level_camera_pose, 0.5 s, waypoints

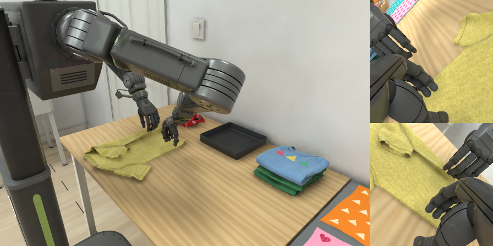R -54 465 850, 2 100 -1, -63 3 78, 35, tips 12 16 104, 18 63 105, 3 63 105, -11 64 102, -23 65 92. L -160 465 970, 0 100 1, -63 -1 78, 30, tips 12 -18 105, 17 -61 105, 4 -61 105, -11 -61 102, -24 -62 92. Base. Camera 1311, 0 42 91, 100 1 0
R487616463502600499437503578035t500500500i500500500m500500500r500500500l500500500 L460616493500600501437499578030t500500500i500500500m500500500r500500500l500500500 B500500500

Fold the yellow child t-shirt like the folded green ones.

R464626439498600502438497578035i500499500l500501500 L492626495497600504437495578030l500501500
